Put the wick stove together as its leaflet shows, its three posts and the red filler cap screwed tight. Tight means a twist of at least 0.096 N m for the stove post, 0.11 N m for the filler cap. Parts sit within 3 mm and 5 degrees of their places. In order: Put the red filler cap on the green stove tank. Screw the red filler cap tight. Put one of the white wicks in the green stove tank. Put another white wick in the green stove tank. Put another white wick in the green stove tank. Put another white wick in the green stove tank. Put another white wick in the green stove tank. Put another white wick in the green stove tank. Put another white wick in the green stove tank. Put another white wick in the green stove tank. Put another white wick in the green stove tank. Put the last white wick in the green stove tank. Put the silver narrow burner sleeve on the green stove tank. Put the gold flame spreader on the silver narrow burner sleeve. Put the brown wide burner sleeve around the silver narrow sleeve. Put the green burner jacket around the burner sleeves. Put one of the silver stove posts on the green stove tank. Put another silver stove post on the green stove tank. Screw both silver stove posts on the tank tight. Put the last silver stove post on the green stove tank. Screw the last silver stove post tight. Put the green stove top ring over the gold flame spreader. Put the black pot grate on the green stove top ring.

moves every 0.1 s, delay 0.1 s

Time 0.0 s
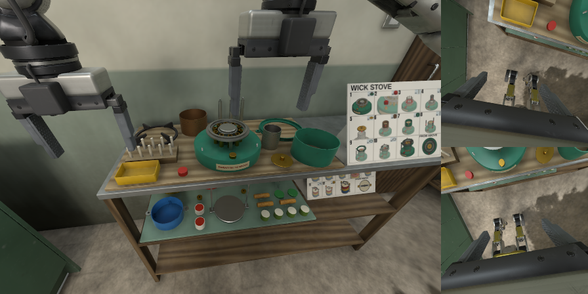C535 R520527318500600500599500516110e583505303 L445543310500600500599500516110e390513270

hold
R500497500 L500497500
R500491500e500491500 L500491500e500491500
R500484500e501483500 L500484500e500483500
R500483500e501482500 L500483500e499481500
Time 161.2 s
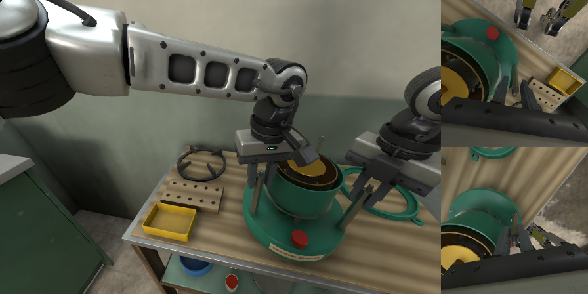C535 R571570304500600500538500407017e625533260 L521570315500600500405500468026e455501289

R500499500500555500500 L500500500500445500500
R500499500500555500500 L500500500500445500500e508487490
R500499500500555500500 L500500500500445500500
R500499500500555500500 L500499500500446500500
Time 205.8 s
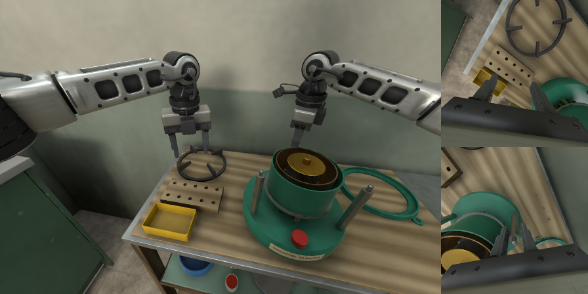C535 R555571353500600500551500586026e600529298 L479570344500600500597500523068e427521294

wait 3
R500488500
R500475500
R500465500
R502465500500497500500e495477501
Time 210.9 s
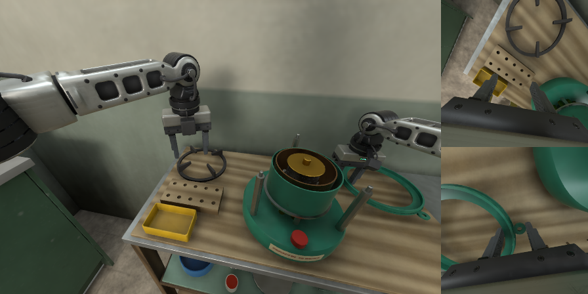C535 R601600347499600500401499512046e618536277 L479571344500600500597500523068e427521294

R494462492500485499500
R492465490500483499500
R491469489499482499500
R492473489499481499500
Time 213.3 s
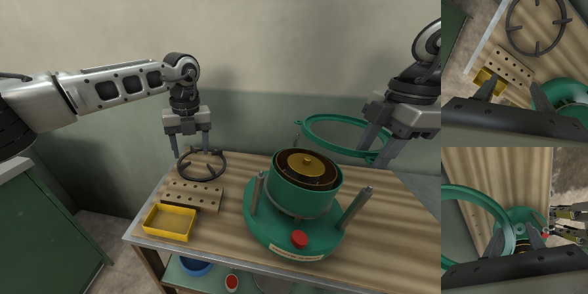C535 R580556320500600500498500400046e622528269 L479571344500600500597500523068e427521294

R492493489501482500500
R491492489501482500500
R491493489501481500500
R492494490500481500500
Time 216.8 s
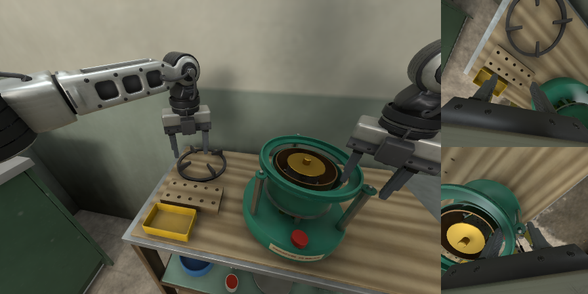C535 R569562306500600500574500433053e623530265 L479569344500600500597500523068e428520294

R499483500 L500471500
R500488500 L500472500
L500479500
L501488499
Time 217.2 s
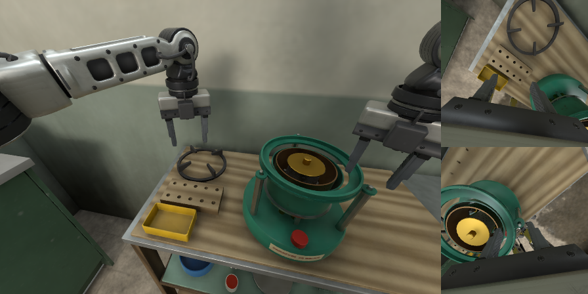C535 R569555306500600500574500433053e623528267 L479558344500600500597500523068e429515293

R500500500 L500495500
L500499500
hold
L500500500
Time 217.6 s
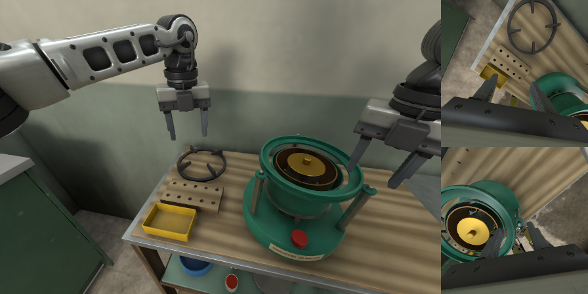C535 R569555306500600500574500433053e623528267 L479556344500600500597500523068e430514293

B500500495
B500500482
R501500500 L501500500 B500500465
B500500450
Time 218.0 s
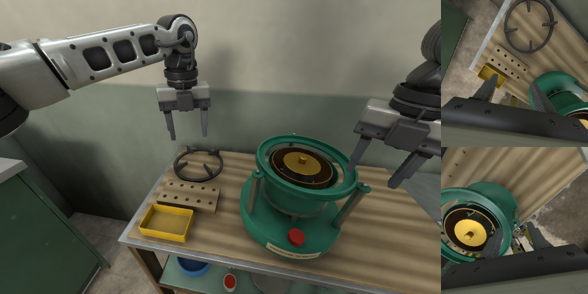C535 R569555306500600500574500433053e623528267 L479556344500600500597500523068e430514293

L502500500 B500500440
R501500499 B500500438
B500500443
B500500454
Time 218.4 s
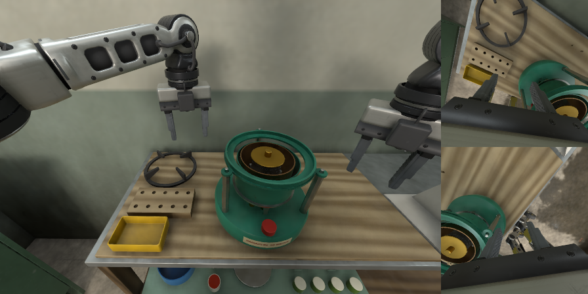C535 R570555306500600500574500433053e623529267 L480556344500600500597500523068e430514293

R499500500 B500500469
R499500501 L499500500
R498500501 L498500500
hold
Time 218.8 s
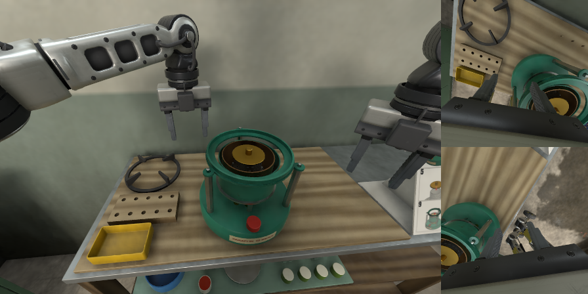C535 R569555306500600500574500433053e623529267 L479556344500600500597500523068e430514293

hold
hold
R506504511500497500500 L494509503500485500500
R512509523500494500500 L486519506500469500500
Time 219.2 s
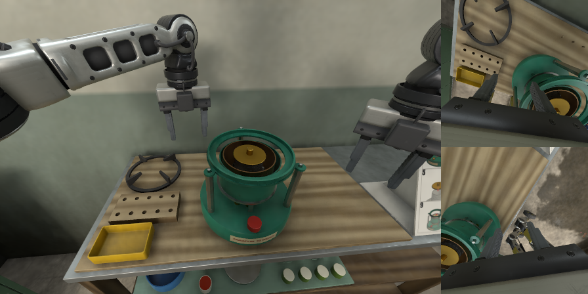C535 R570556308500600500576500434053e623529268 L478557345500600500595500531068e429515293

R518514533500491500500 L479528509500456500500
R521517540500488500507 L476533511500447500500
R523518544500487500500 L474536512500442500500
R524518545500488500500 L474536512500441500500
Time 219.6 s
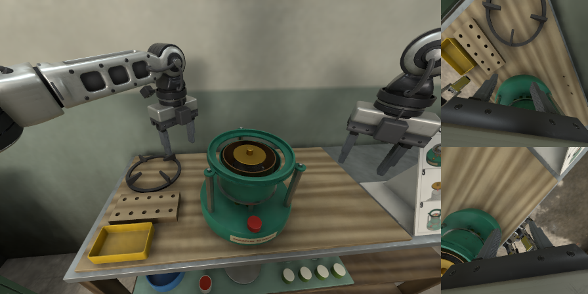C535 R579563324500600499585500447060e621530271 L469571349500600500549500587068e423521293

R524517544501488500500 L474535511500441500500
R523516542501488500500 L474535511500441500500
R518514533501490499500 L474535512501442500500
R512510523501493499500 L476534511501444500500
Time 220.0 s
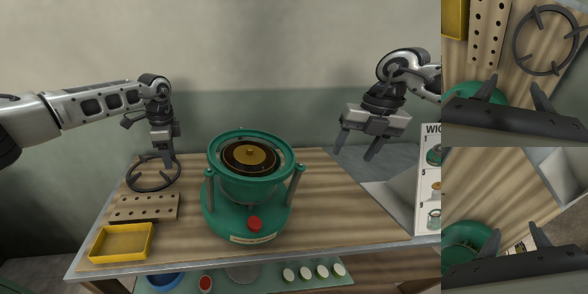C535 R588569341500600499593500462060e618532278 L457586354500600500465500594068e419528293

R506504512 L481527509500455500500
R502501504 L486519506500469500500
L493510503500484500500
hold
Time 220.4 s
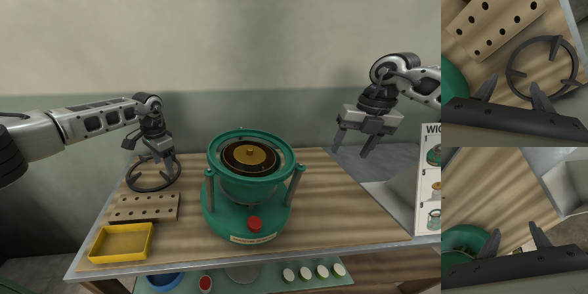C535 R590571344500600500594500465060e617532279 L451595357500600500424500566068e419533293

hold
L501499500500500501500
hold
hold
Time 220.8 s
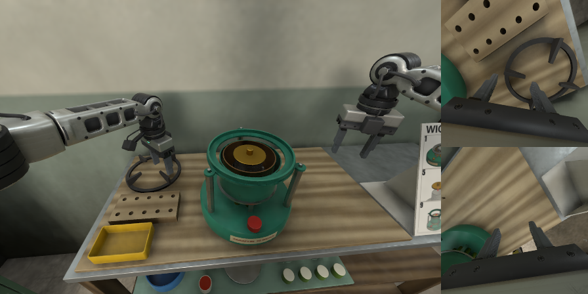C535 R590571344500600500594500465060e617532279 L451595357500600500424500565068e419532293

hold
L499509499
L499518498501499499500
L499525498
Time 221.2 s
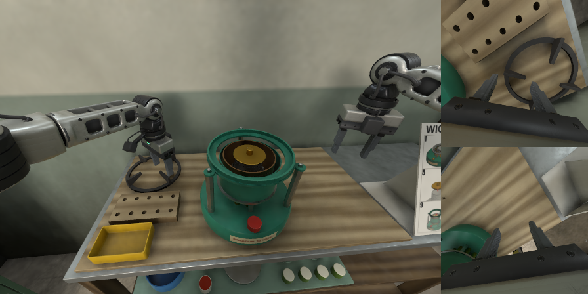C535 R590571344500600500594500465060e617532279 L451599356500600500424500565068e418534293

L499525499500500500500
L500519500
L501511500
hold
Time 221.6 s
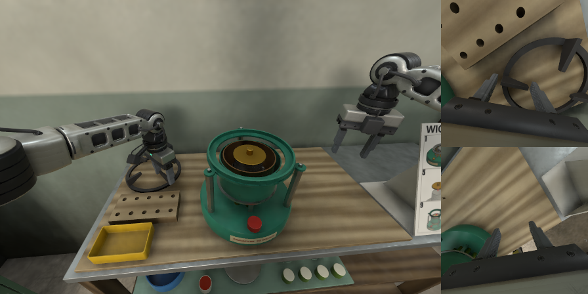C535 R590571344500600500594500465060e617532279 L451607356500600500424500565068e419538293

hold
hold
L499500500500500500460
L500500500500500500460
L500500500500500500460
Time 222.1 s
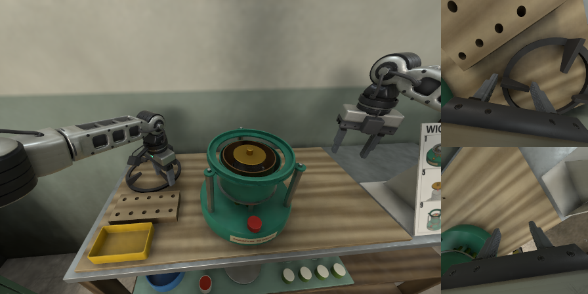C535 R590571344500600500594500465060e617532279 L451607356500600500424500565053e419539293

L501500500500500500490
L500500500500500500490
L500500500500500500490
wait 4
L500487500
L501473500
L501456501
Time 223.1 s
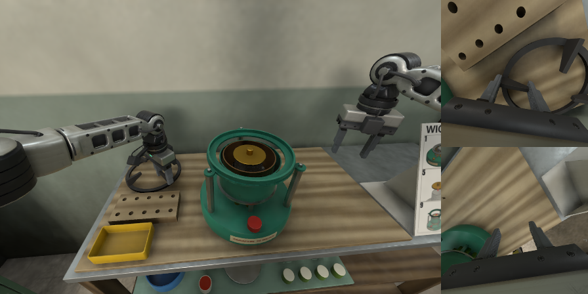C535 R590571344500600500594500465060e617532279 L451604356501600500424501565053e418536292

L502447499501502501500
L504444497501505501500e498468498
L509446494500508500500
L514448491500511501500
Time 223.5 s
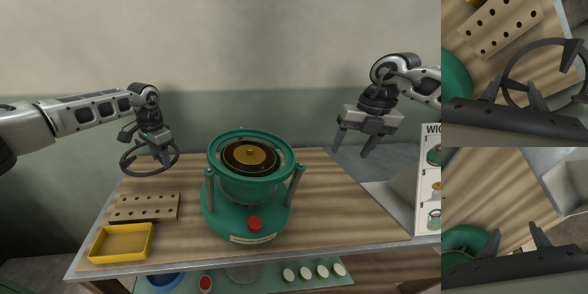C535 R590571344500600500594500465060e617532279 L452583355501600500427501568053e417524292

L519450488501516501500
L525455484501521501500
L530460480501524500500
L535466477501528500500
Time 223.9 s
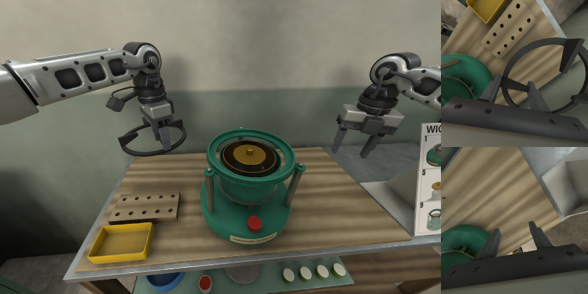C535 R590571344500600500594500465060e617532279 L462562349501600500447501585053e420515291

L538471475501531500500
L541478474500534501500
L543484473501535501500
L545489471501535500500
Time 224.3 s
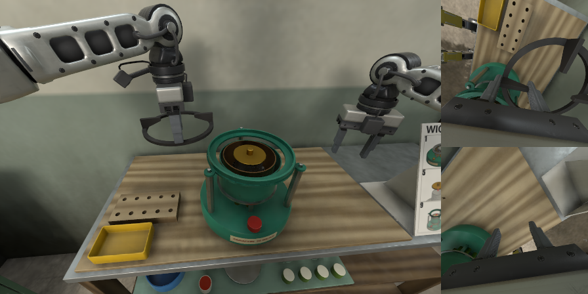C535 R590571344500600500594500465060e617532279 L478552338500600499493501600053e426510291

L545493471501536500500
L544497471501536500500
L542500473501534500500
L534502478500527499500
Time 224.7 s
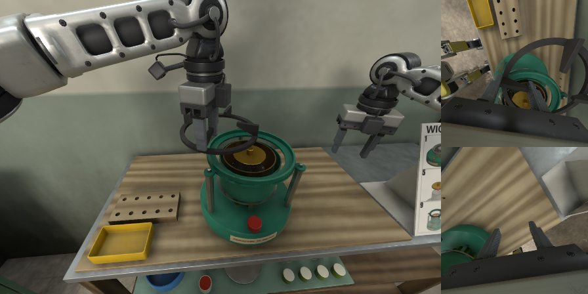C535 R590571344500600500594500465060e617532279 L497550325500600500546500589053e436509293

L524502485500518499500
L511501493501509499500
L503500498
hold
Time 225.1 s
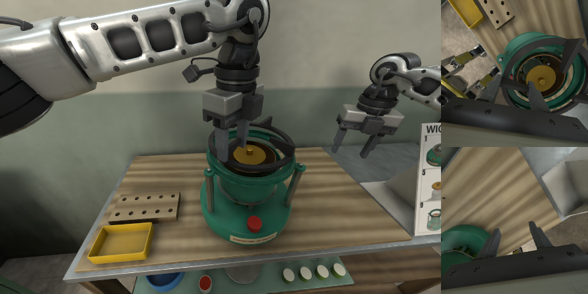C535 R590571344500600500594500465060e617532279 L506551319500600500566501575053e440510293

hold
hold
L500498500501500499500
hold
hold
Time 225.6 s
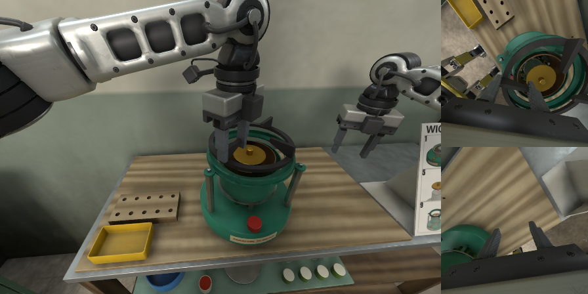C535 R590571344500600500594500465060e617532279 L506551320500600500565500576053e440510293

hold
L502506501
L503512502502500499500
L502513501
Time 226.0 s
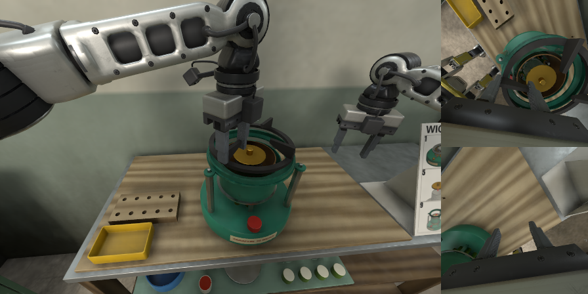C535 R590571344500600500594500465060e617532279 L506554320500600500565500576053e440511294

L500510501
L500508500
L500507500
hold
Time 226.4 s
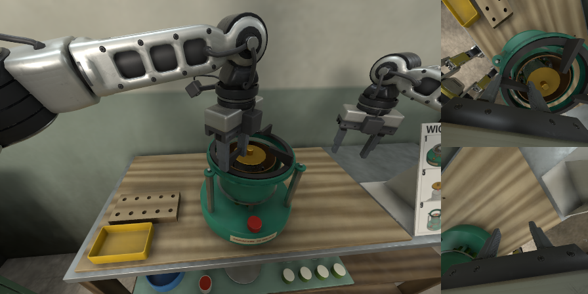C535 R590571344500600500594500465060e617532279 L506558320500600501565499576053e439513294

L500500500
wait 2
L501501500500500500514
L501501500500500500509
hold
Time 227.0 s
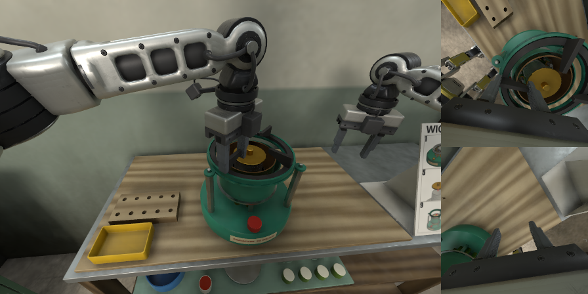C535 R590571344500600500594500465060e617532279 L506558320500600500565500576063e440514294

hold
L499493500
L500480500
L496471501
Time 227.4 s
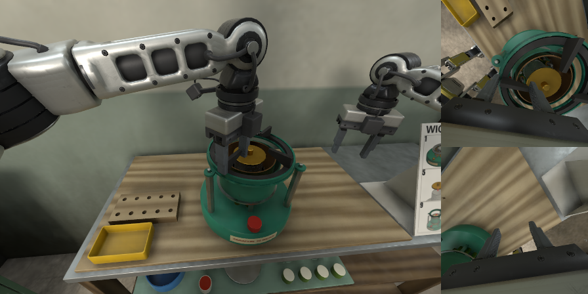C535 R590571344500600500594500465060e617532279 L506556320500600501565499576062e440512294

L489469502500502500500
L474479505500504500500
L460494508500506500500
L451508510499508500503
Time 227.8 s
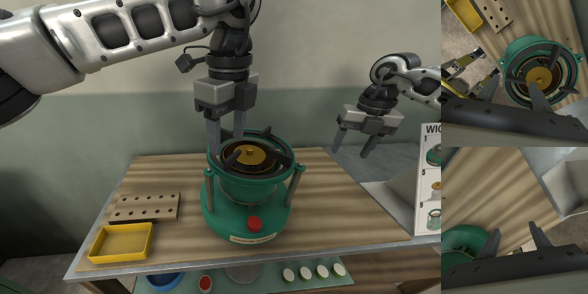C535 R590571344500600500594500465060e617532279 L499546322501600501568499573062e432509292

L449516511499509500500e458510493
L450520511500508501495
L451522510500508501500
L452524510500508500500
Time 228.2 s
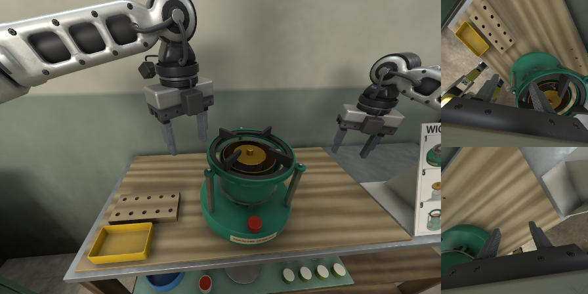C535 R590571344500600500594500465060e617532279 L477553326500600501577499564060e415514289

L452525510500508500500
L453526510500508500500
L454527510500507500500
L460524508500506501500
